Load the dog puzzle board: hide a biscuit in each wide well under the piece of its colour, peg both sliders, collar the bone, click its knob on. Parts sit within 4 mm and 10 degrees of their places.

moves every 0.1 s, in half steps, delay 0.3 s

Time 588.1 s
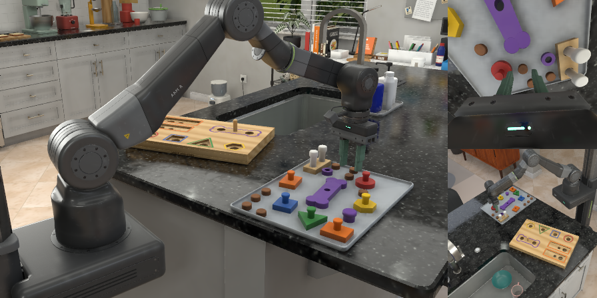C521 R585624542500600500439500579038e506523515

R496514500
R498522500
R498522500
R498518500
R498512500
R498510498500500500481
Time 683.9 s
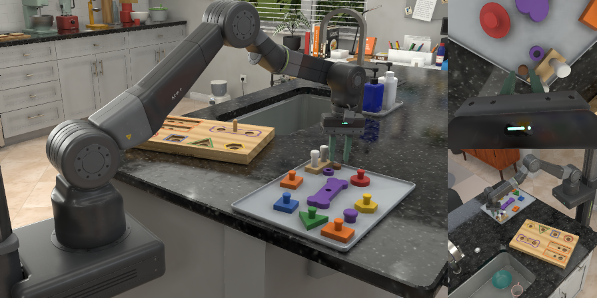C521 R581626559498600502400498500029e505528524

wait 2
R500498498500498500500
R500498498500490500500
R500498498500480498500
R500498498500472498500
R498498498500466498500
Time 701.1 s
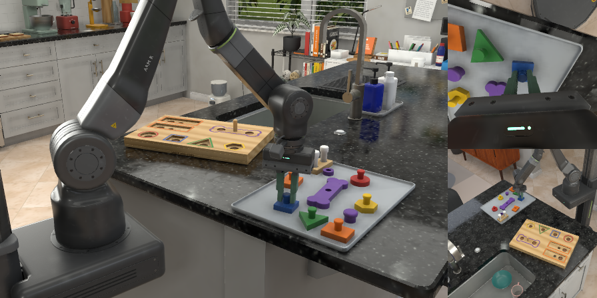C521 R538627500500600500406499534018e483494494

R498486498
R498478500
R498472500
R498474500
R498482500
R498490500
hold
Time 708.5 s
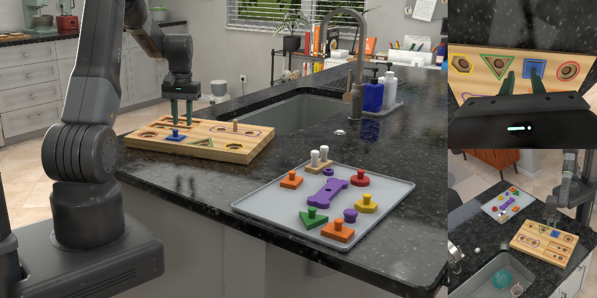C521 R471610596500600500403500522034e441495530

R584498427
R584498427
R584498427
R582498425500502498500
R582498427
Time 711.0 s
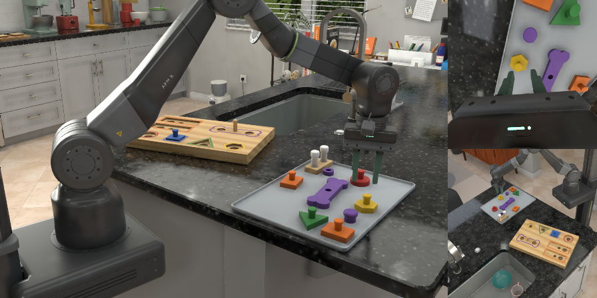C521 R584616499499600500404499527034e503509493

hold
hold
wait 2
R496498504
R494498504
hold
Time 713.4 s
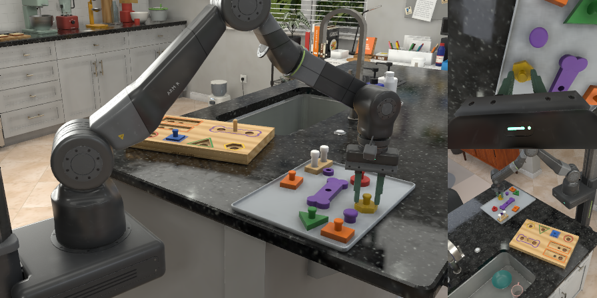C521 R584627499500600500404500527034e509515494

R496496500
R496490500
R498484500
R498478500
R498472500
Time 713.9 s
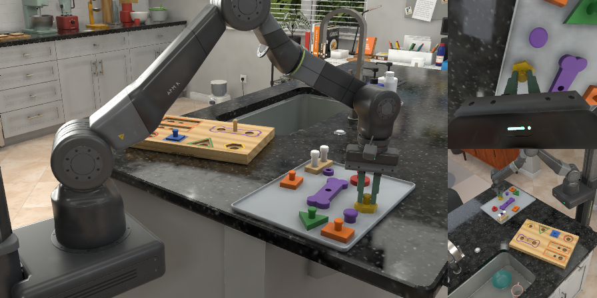C521 R584627499500600500404500527018e509515494

R498474500
R496482500
R496490500
hold
hold
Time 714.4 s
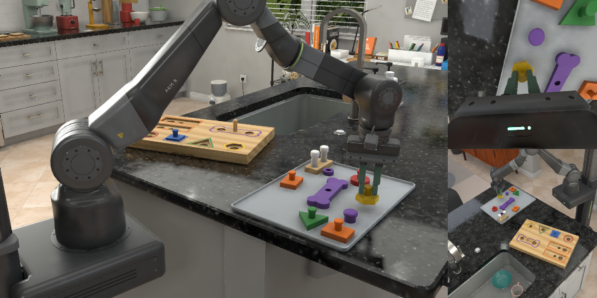C521 R584621499500600500404500527018e507512493

hold
R490484507
R481468517500502500500
R462464538500504500500
R447470559500506500500
R436478572500506500500
R430486574500508500500
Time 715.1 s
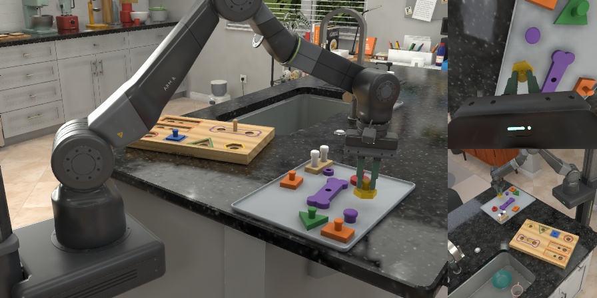C521 R583618501500600500404500528018e504510494

R428492576502508500500
R428496576502508500500
R428498576500508500500
R430498576500508500500
R430498576500506502500
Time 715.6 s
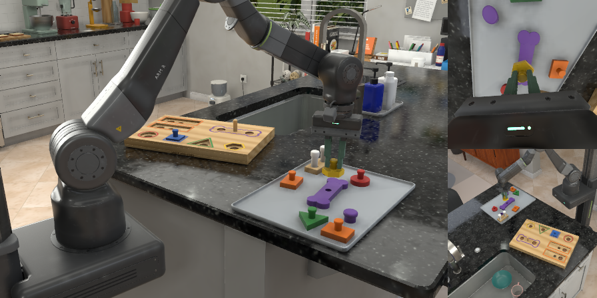C521 R566613520500600500406500534018e491502501

R430498576500506502500
R430498576502508500500
R428498574502508500500
R428498574500508500500
R430498576500508500500
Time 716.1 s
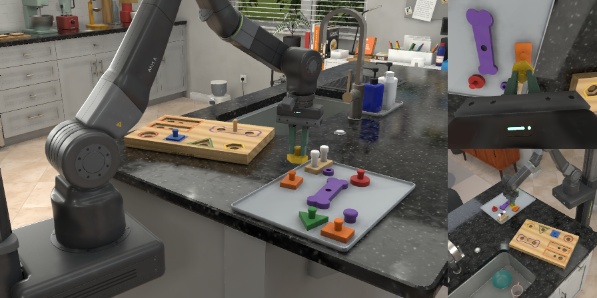C521 R547613541500600500409500541018e480498510

R430500574502508500500
R430500574502508502500
R432502574500506502500
R432506574500506500500
R436512568502508500500
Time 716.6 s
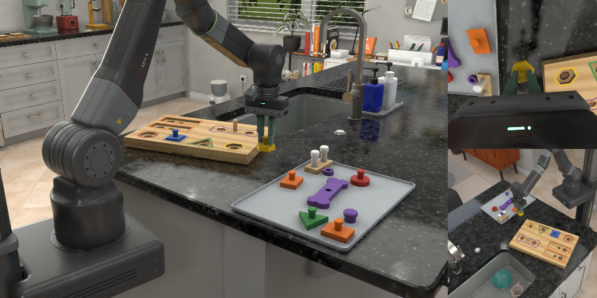C521 R528613562500600500412500548018e470497518

R445516557502506500500
R464518538
R481518519500502502500
R492512506
R496506500
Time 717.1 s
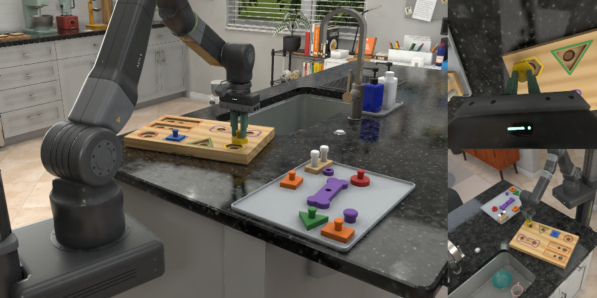C521 R510615582500600500415500553018e462499528

R498500498
hold
hold
hold
hold
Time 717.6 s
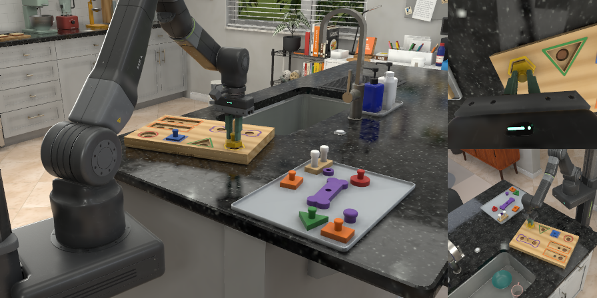C521 R508619585499600500416499554018e461501531

R502498496
hold
R502498496
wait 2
R500500498
R500502498500502498500
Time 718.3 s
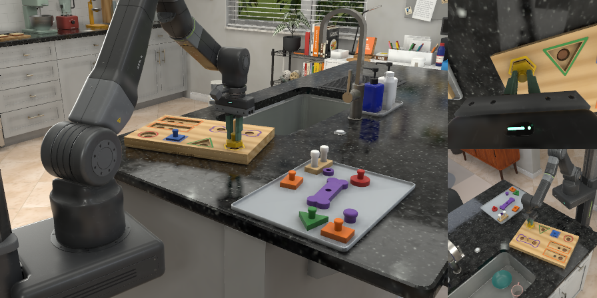C521 R508619585499600500416499554018e462501531

R500506496
R498510496
R500512498
R500510498
R500506498
hold
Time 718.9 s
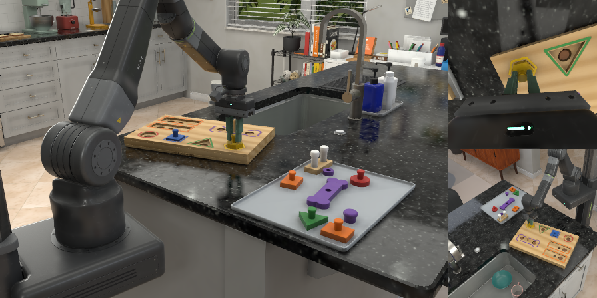C521 R508620585500600500416500555018e462501531

hold
R498500496500500500511
hold
hold
R500500498
hold
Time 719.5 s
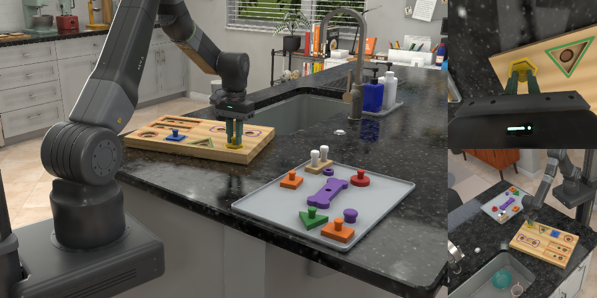C521 R508622585500600500416500555018e462502532

hold
R500486498
R500468498
R506456494
R517454485
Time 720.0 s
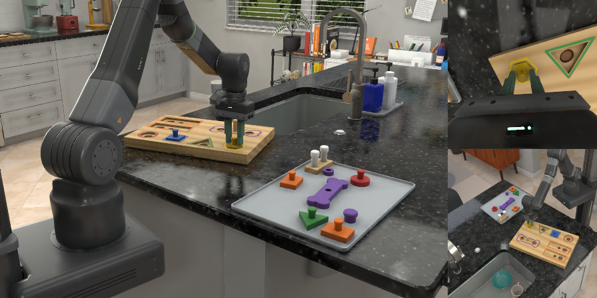C521 R508622585500600500416500555029e462502532

R541460474502500500505
R568470458
R583480447
R589488443
R591494443
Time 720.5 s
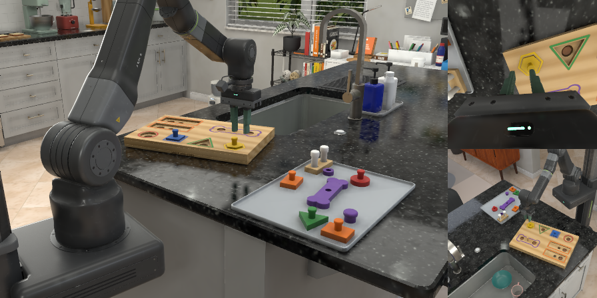C521 R515611581500600501416500555032e462498526

R591496443
R591498443
R591498443
R591498445
R589500445
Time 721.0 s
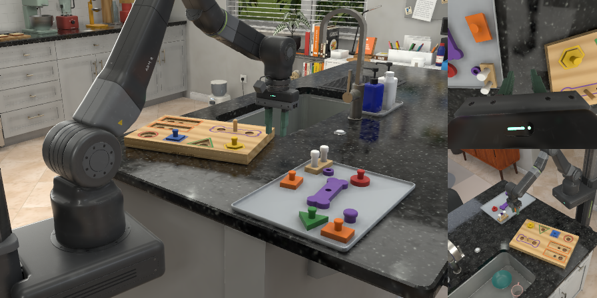C521 R540609566500600501416499555034e474500520

R589500443
R589500443
R591504445
R589510445
R583520447
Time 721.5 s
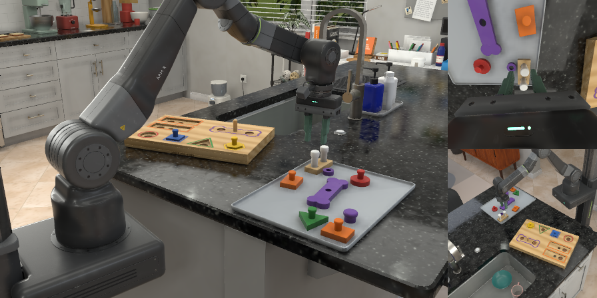C521 R565609550500600501416499555034e489506516

R574530454
R552538467
R527536482
R510524493
R500510498
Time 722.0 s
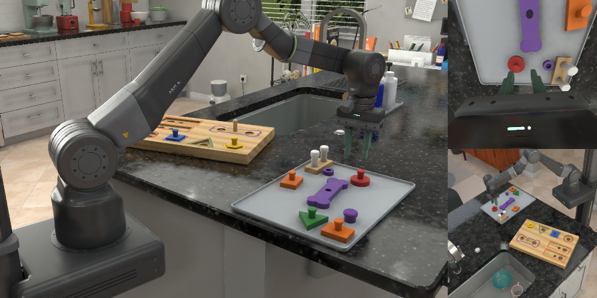C521 R588615536500600501416499555034e505518511

hold
hold
hold
hold
hold
R496498502
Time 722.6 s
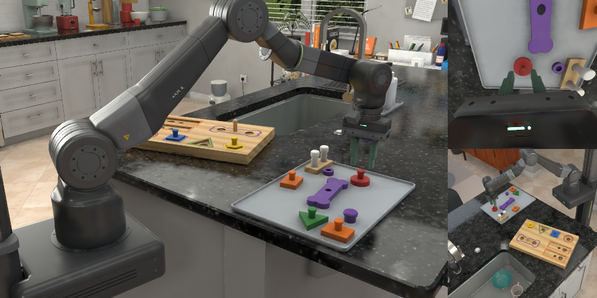C521 R590620535500600501416500555034e509523511

hold
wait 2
R498506500
R498512500
R498520500
R498524500
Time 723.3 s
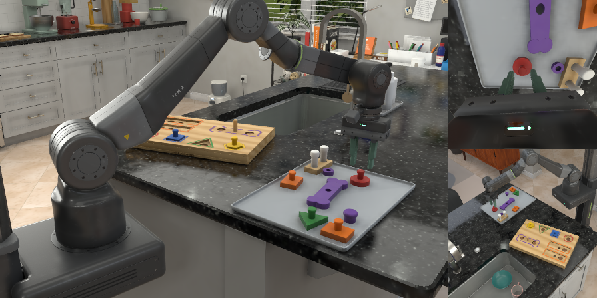C521 R590620535500600501416500555034e509523511

R496524500
R496518500
R498510500
R498506498
R498502498
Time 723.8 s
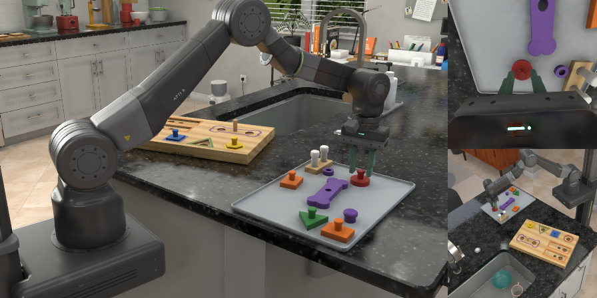C521 R590626535500600501416500555034e510525512

hold
R498498500500500500466
hold
hold
hold
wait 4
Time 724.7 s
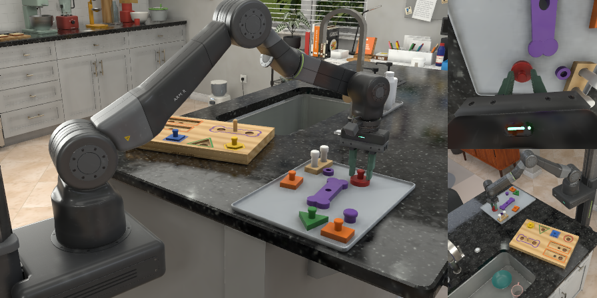C521 R590627535500600501416500555034e511526512

hold
R498492500
R498484500
R498476500
R498472500
R498476500
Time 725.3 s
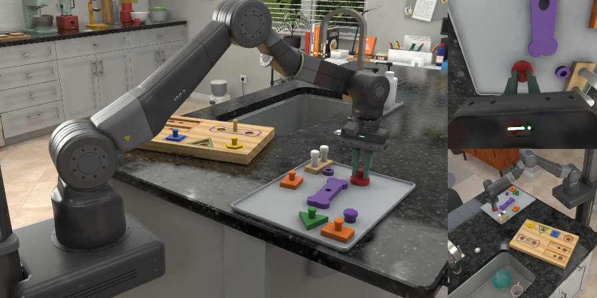C521 R590627535500600501416500555018e510526512

R498482498
R498490498
hold
R498498500
hold
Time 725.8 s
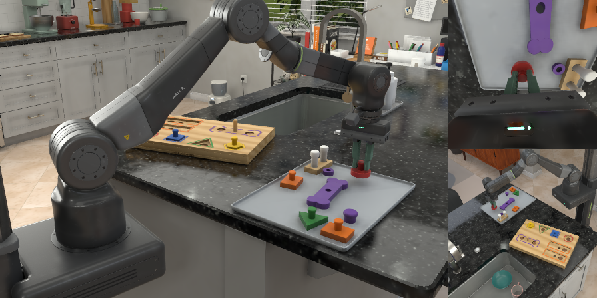C521 R590621535500600501416500555018e509523511

R496494500
R492478502
R484460507
R463450518
R438450530
R418458539
R408472543
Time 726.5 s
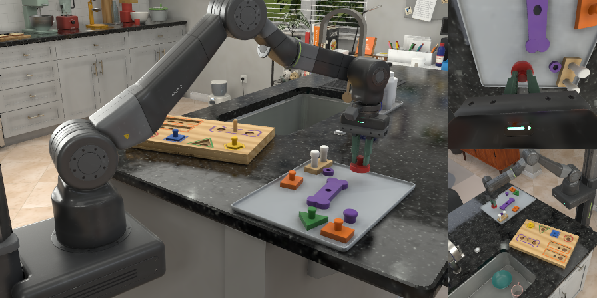C521 R589617536500600501416500555018e507521511

R404484547
R404492547
R404496547
R404498547
R404498547
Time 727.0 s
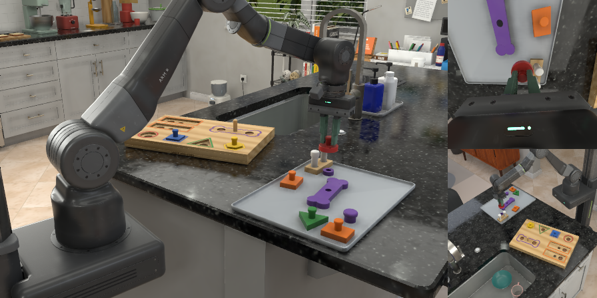C521 R567608547500600500416500555018e491507513

R404498545
R404498545
R404500545
R404498547
R404498547
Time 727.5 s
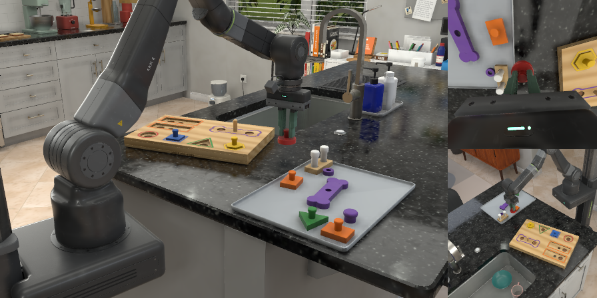C521 R541607560500600500416500555018e476499517

R404498545
R406498545
R406498545
R404500545
R404498545
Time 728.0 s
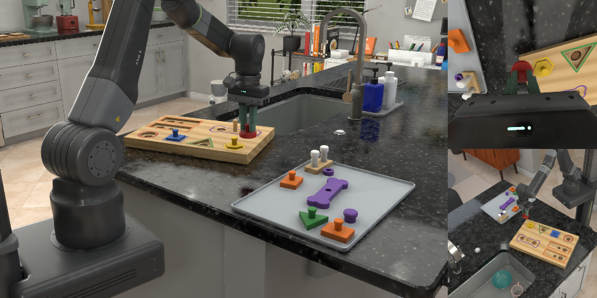C521 R515607574500600500416500555018e462495520

R404498545
R406498543
R406498543
R406498545
R406498545
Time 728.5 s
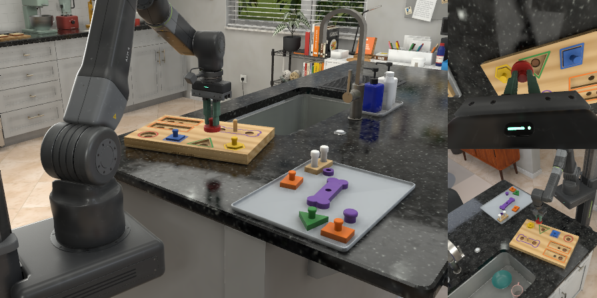C521 R489607587501600500416500555018e449493524

R406500545
R406502543
R406508545
R408514543
R420526538
